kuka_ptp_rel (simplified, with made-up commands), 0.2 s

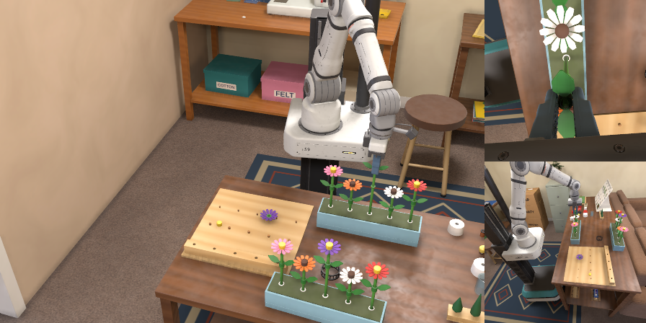R joints -23 17 107 0 56 -58, 499 189 243, -1 0 -100, 99 -15 -1, 14. Torso joints 521. Base. Camera 1943 80 1279, -80 -16 -58, -18 98 -3

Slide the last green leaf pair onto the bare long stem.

PTP_REL {A1 0.00, A2 0.52, A3 0.46, A4 0.00, A5 -0.99, A6 0.00}
GRIP(9.3)
